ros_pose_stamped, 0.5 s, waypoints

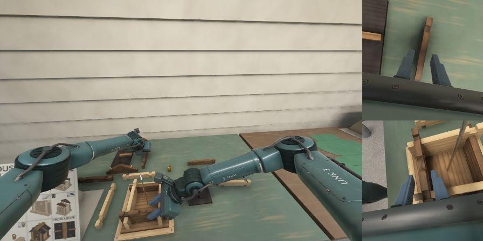R 356 69 95, 0 71 -70, 100 -1 -1, 32. L 697 151 64, 50 -4 -87, -8 -100 -1, 32. Base. Head -7 30. Camera 119 -11 602, 86 -10 -49, -12 -99 0
right_pose: {position: {x: 0.3555, y: 0.0690, z: 0.0948}, orientation: {x: -0.657, y: -0.648, z: -0.271, w: 0.273}}
right_gripper: {position: 0.0322}
left_pose: {position: {x: 0.6973, y: 0.1506, z: 0.0640}, orientation: {x: 0.965, y: -0.039, z: 0.260, w: 0.008}}
left_gripper: {position: 0.0321}
base: {forward: 0.0000, left: 0.0000, turn_left: 0.000}
head: {pan: -0.119, tilt: 0.518}

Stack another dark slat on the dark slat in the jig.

right_pose: {position: {x: 0.3564, y: 0.0688, z: 0.1228}, orientation: {x: -0.657, y: -0.647, z: -0.272, w: 0.274}}
left_pose: {position: {x: 0.6992, y: 0.1496, z: 0.0220}, orientation: {x: 0.965, y: -0.039, z: 0.260, w: 0.008}}
base: {forward: 0.0000, left: -0.0001, turn_left: 0.000}
